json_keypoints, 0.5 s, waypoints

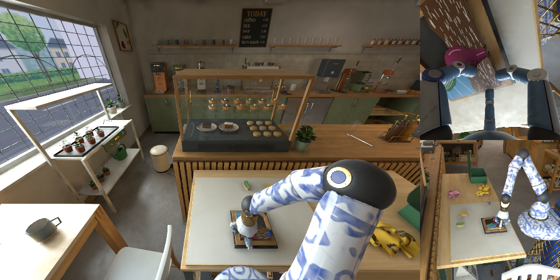R 356 -17 846, 5 -4 -100, -57 82 -6, 41, tips 0 -33 134, 17 9 132, -30 16 140. Base. Camera 30 150 1581, 85 -1 -52, -1 -100 0
{"arm": {"points": [350.7, -11.9, 965.9, 373.9, -41.6, 848.0, 338.8, 8.3, 844.3], "thumb": [0.0, -32.7, 133.8], "index": [17.1, 8.6, 131.7], "middle": [-29.8, 16.2, 140.0]}, "base": [0.0, 0.0, 0.000]}

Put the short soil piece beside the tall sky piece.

{"arm": {"points": [350.7, -11.7, 968.1, 374.9, -42.9, 850.3, 337.9, 9.8, 846.4], "thumb": [0.0, -34.9, 137.1], "index": [19.0, 9.5, 131.7], "middle": [-31.3, 16.8, 143.4]}, "base": [0.0, 0.3, 0.000]}
